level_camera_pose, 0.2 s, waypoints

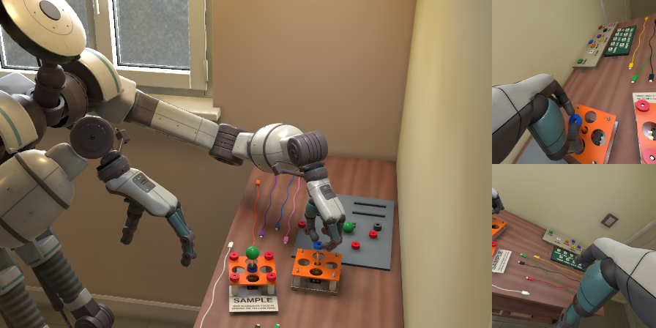R -170 741 1108, 0 100 0, 92 0 -40, 119, tips 21 -14 152, 30 130 154, 6 130 155. L 202 951 1427, -7 100 -5, -59 0 80, 9, tips 24 -35 134, 26 -75 136, 9 -55 84. Base. Camera 1059, 0 45 89, 100 -1 0
R457685527500600500592500460119t500500500i500500500m500500500 L551738607493600495441500580009t500500500i500500500m500500500 B500500500

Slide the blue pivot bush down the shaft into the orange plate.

L550738607493600495441500580006t500499499i500503499
